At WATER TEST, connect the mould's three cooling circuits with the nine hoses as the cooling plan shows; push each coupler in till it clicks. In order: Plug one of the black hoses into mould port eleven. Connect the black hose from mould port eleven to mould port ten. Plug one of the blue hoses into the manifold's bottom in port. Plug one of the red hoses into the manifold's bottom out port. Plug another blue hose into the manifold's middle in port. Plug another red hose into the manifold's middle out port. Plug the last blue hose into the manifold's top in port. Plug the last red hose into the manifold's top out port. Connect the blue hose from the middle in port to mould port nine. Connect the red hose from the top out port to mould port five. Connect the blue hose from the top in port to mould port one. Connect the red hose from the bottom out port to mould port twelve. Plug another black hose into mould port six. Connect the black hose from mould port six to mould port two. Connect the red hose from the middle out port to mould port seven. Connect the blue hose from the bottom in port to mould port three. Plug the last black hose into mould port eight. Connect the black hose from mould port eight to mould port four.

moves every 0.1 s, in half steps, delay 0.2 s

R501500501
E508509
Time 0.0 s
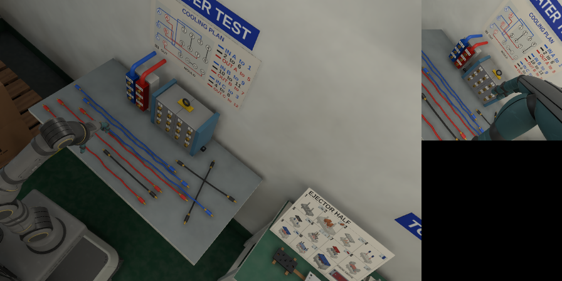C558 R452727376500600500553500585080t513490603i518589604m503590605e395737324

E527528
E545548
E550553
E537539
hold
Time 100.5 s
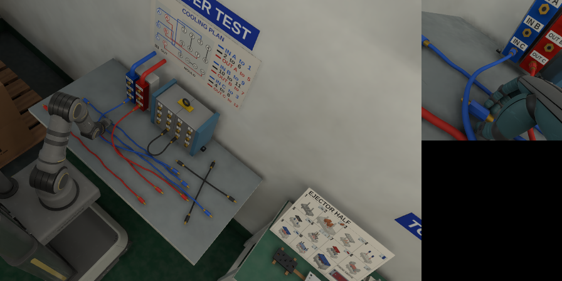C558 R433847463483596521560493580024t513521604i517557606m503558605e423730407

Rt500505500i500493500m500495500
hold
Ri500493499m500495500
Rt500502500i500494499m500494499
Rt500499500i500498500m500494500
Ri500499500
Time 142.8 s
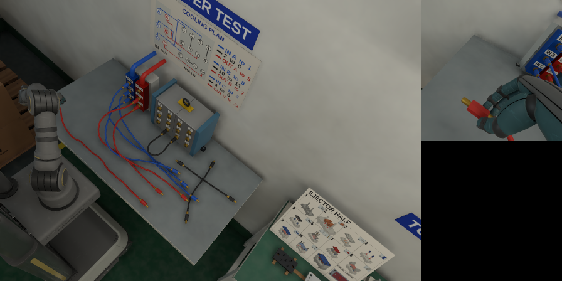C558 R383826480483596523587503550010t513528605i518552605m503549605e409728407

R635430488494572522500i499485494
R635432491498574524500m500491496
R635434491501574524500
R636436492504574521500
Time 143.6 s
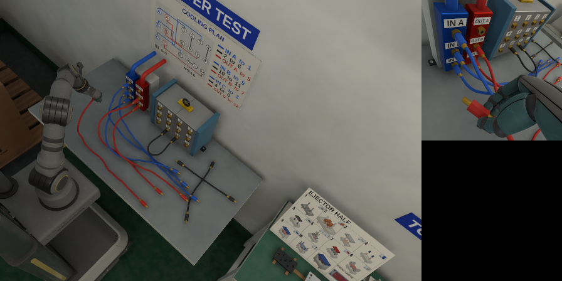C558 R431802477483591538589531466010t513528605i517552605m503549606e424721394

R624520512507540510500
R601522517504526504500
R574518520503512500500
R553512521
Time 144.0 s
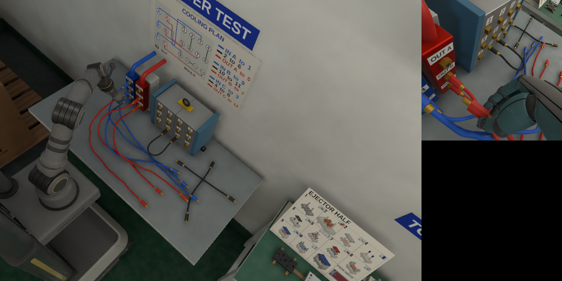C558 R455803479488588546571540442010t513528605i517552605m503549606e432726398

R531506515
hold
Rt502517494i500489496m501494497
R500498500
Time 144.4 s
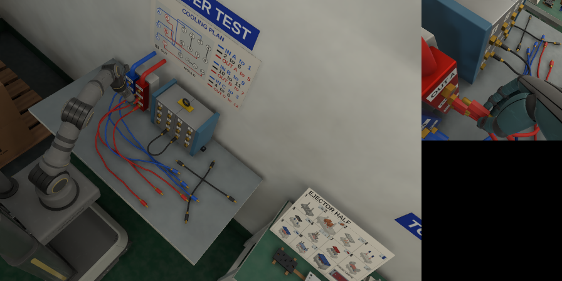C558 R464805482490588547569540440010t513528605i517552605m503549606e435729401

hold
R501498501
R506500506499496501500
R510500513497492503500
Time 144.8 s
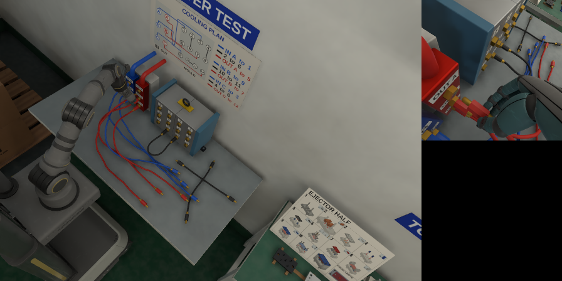C558 R464805482490588547569540440010t513528605i517553605m503549606e435729401

R511500514498492504500
R510500513
R507498507500498500500
R506498506
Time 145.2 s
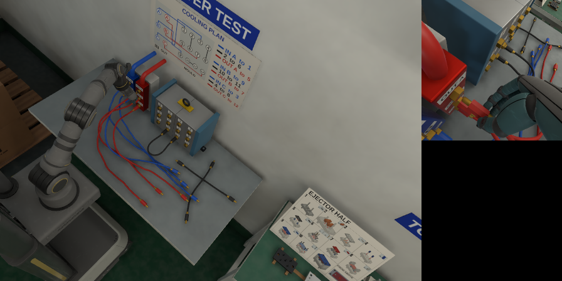C558 R466805484486588546571541443010t513528605i517553605m503549606e436732402

R508498506
R508498506
R507500504
hold
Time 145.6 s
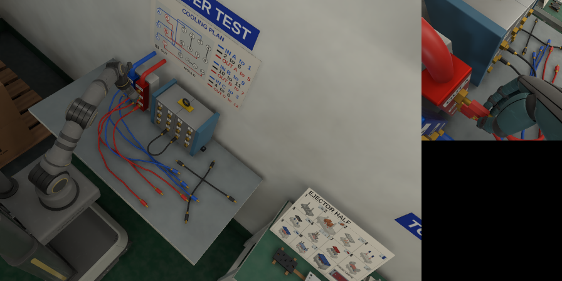C558 R467805486487588545571540443010t513528605i517553605m503549606e437733404

Rt502519493i500487496m500493497
Rt502521492i500486495m500492496
Rt503523491i500485495m501491496
hold
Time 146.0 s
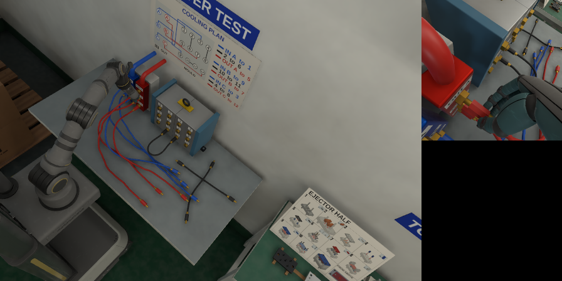C558 R467805486487588545571540443010t512528605i518553605m503549606e437733404

R504498504
R508498509
R510498513
R510500513
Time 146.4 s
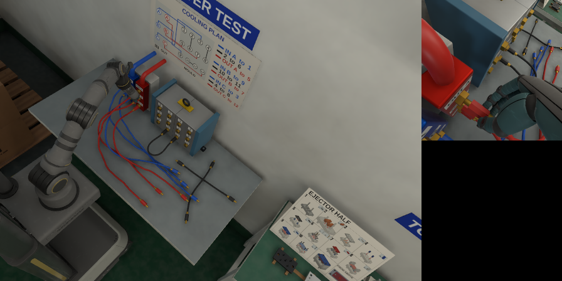C558 R467805486487588545571540443010t513528605i519552606m504549606e437734404

R511498514
R511498517
R511498520
R512498522
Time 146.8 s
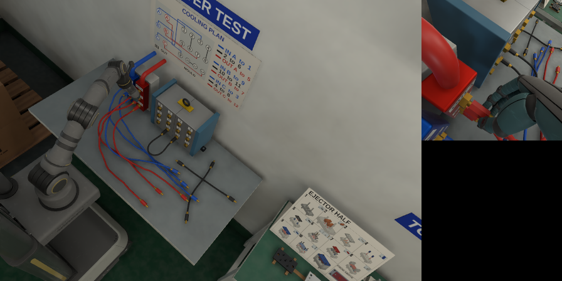C558 R468805487486588545571540442010t512528605i518552606m504549606e437735406

R509498519
R504496516
R501498507
R497500497
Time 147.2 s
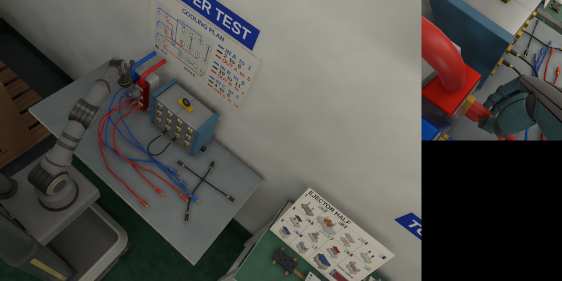C558 R469805488486589544571540442010t511529604i518553606m504550606e438737407

R497500494
hold
hold
Rt501516494i498488496m500493497
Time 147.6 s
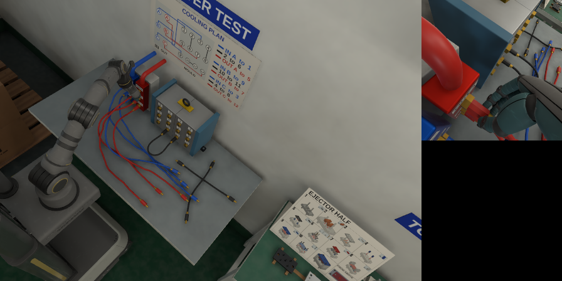C558 R468805488487588545571540442010t513529605i519553606m504550606e437735405

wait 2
Rt501511496i499492497m500496498
Rt500501499i500499499m500503499
Rt500494499i500504499m500507499
Rt500493500i500504500m500507499
Rt500493500i500503500m500506500
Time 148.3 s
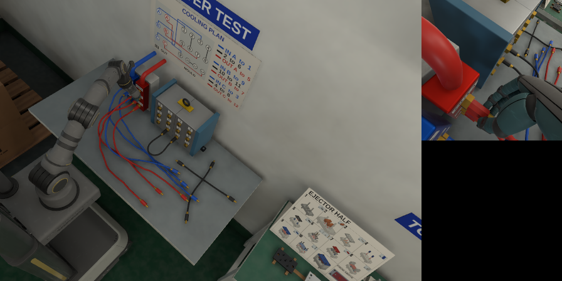C558 R468805488487588546571540443014t513527604i518555605m504553605e437735405

Rt500496500m500502500
Rt500499500
R500496497
R489480483
R477462470500502500500
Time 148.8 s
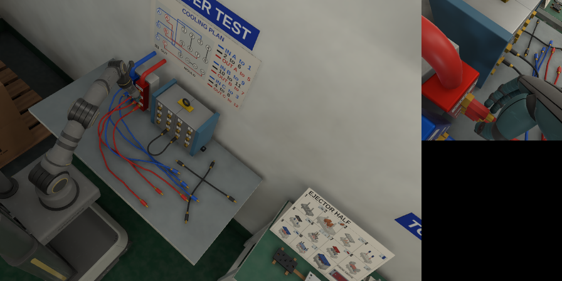C558 R468805488487588546571540443024t513521604i518558605m504558605e437735405

R464454454500516500500
R457456447500534500500
R450464442500552500500
R448468439499560501500
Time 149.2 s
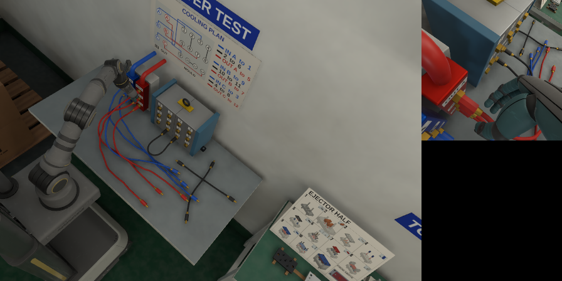C558 R464799482489588547568541439024t513521604i518558605m504557605e434727399

R448474439499558501500
R452478444499550501500
R468486461499532501500
R485494481499516501500
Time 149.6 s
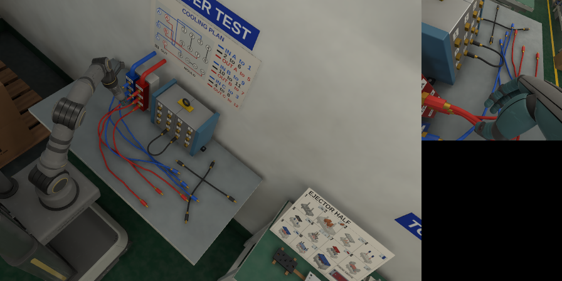C558 R455794472505588548544541420024t513521604i518558605m504557605e428722394

hold
hold
R501498499500500500500
R501498499
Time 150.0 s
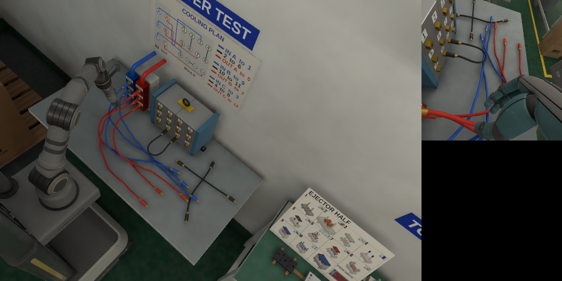C558 R452793468510588547535541416024t513521604i518558605m504557605e427721393

B500499500
R503500500 B501492500
B502478500
B503463500
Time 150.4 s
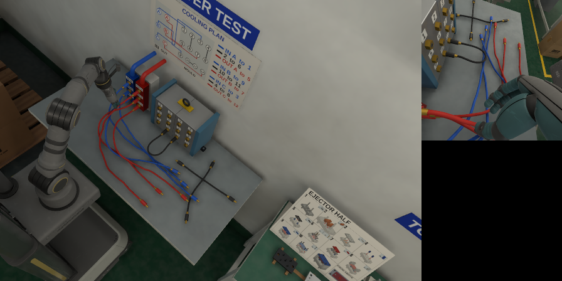C558 R452793468510588547535541416024t513521604i518558605m504557605e427721392

B505450500
B506443500
B506441500
B505446500
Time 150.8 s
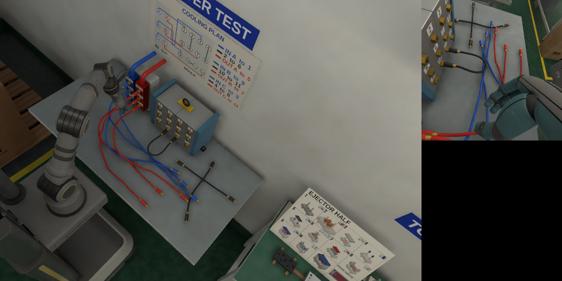C558 R466793459510588547535541416024t513521604i518558605m504557605e443721382

B504454500
B503467500
B502482500
hold
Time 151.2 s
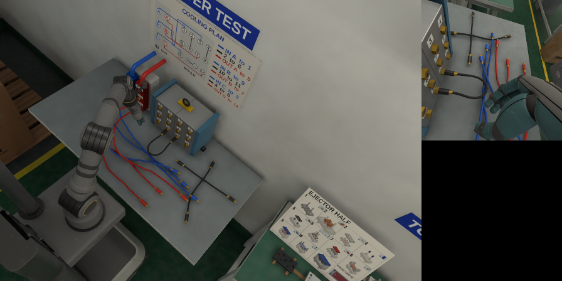C558 R484793447510588547535541416024t513521604i518558605m504557605e459721371

hold
hold
hold
R520508481499490501500
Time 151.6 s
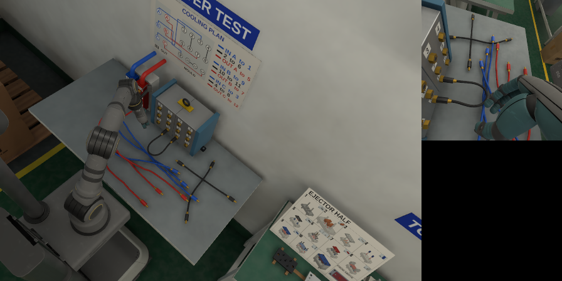C558 R485793446510588547535541416024t513521604i518558605m504557605e460721371

R539518460494480503500
R562528438490462504500
R575534425484448504500
R583538419480438505500
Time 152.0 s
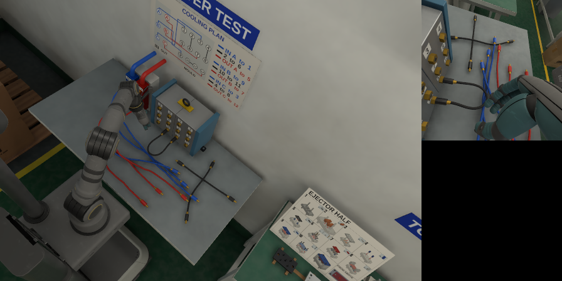C558 R489795442506589545541539418024t513521604i518558605m504557605e461719367

R583538419479432504500
R580536424479430501500
R575534428479428498500
R570534431476428495500
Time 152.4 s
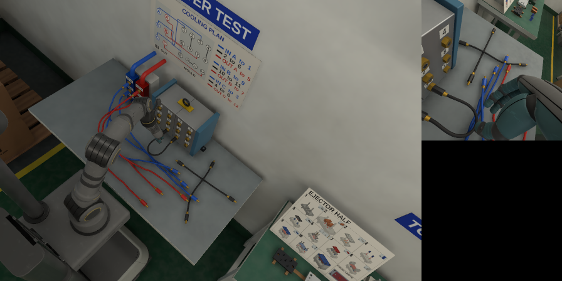C558 R503802428488593534569532435024t513521604i518558605m504557605e463717360

R567534434478428494500
R565532435478428491500
R565532435480428488500
R564532434482428487500
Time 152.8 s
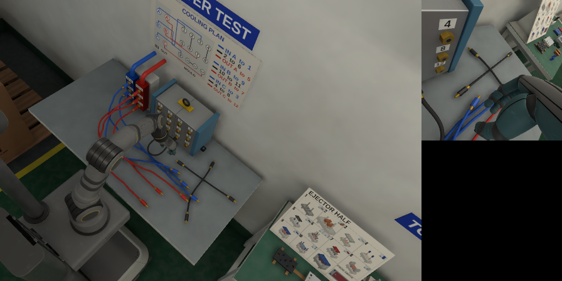C558 R515808415480597513592523468024t513521604i518558605m504557605e466716356

R561532434483428485500
R561534434485428484500
R564534431488428481500
R565536429489428480500
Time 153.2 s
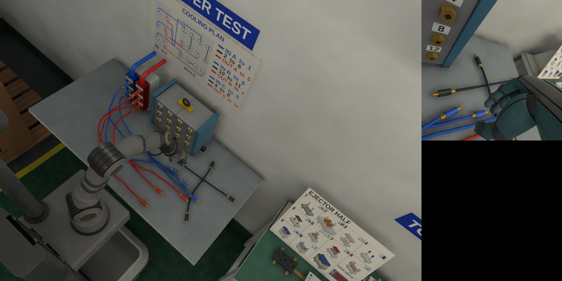C558 R527814402486599494599514509024t513521604i518558605m504557605e467716352

R565536429492432480500
R552532442493446484500
R536528454496462490500e524510491
R526522467497472494500e533512465
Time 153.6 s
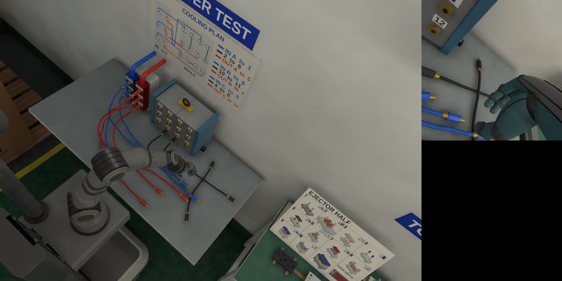C558 R539820390503599485587505549024t513521604i518558605m504557605e471717349

R525520471499476493500e542516440
R529516472500476492500
R530520471500474492500
R533532465499468490500
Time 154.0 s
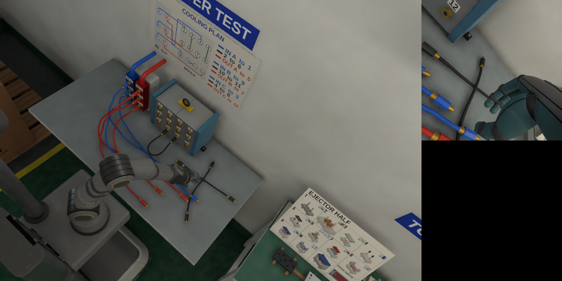C558 R544825383510598484577502564024t513521604i518558605m504557605e478720342

R535544464500466489500
R528548471502472490500
R519542482502482493500
R507528493
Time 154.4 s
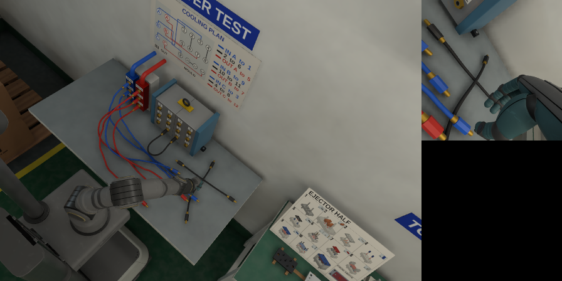C558 R550831377519597487563498578024t513521604i518558605m504557605e487729325

R503512500
hold
hold
hold
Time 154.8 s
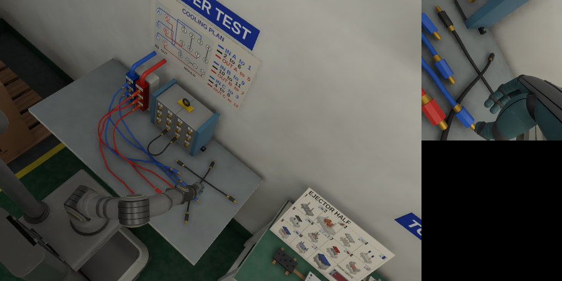C558 R551836376521597488559497581024t513521604i518558605m504557605e490733322

hold
hold
R500502500
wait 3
R498520504497500494500
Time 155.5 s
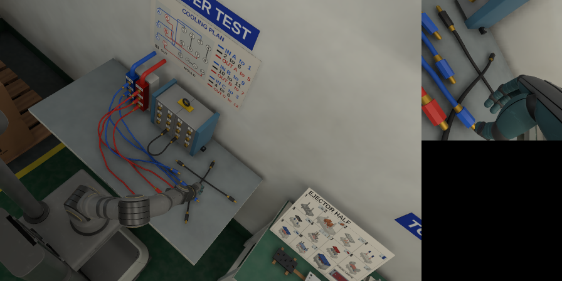C558 R551836376521597488559497581024t513521604i518558605m504557605e490733321

R497542506493502490500
R496552504492502488500
R497546503492502491500
R499536501
R499528501
